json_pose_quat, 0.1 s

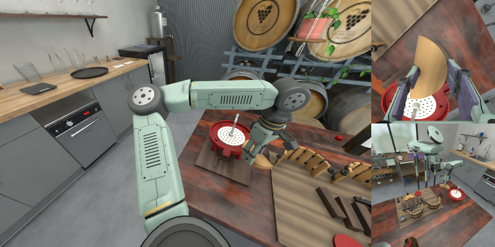R 525 -259 163, -1 -1 -100, -46 89 0, 53. Base. Head 0 40. Camera 241 0 554, 77 0 -64, 0 -100 0
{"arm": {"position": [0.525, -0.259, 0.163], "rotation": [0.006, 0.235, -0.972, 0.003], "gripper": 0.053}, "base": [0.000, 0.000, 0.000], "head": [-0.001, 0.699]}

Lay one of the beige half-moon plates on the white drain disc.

{"arm": {"position": [0.551, -0.243, 0.168], "rotation": [0.005, 0.368, -0.930, -0.001], "gripper": 0.042}}
